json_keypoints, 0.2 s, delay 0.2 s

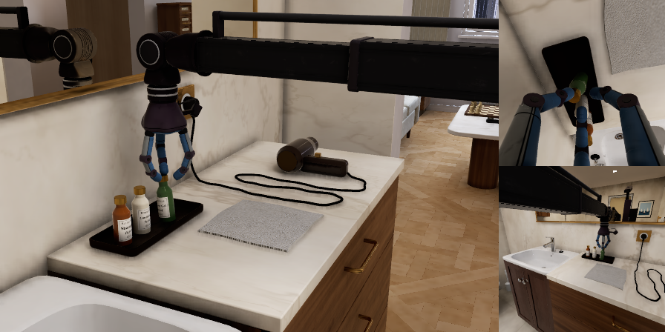R 1 -970 114, 0 0 -100, 70 71 0, 29, tips 0 -22 146, 19 11 147, -20 11 146. Camera 922 -338 476, -86 -41 -30, -43 90 0
{"arm": {"points": [1.9, -970.1, 233.6, -15.7, -987.8, 113.7, 18.5, -952.9, 113.4], "thumb": [0.0, -22.1, 146.1], "index": [19.4, 11.5, 146.6], "middle": [-19.7, 11.1, 146.5]}}

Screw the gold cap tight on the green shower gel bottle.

{"arm": {"points": [2.3, -971.2, 232.4, -5.6, -995.2, 112.4, 10.2, -946.3, 112.5], "thumb": [0.0, -26.3, 148.1], "index": [20.5, 11.7, 146.9], "middle": [-19.6, 11.0, 146.4]}}
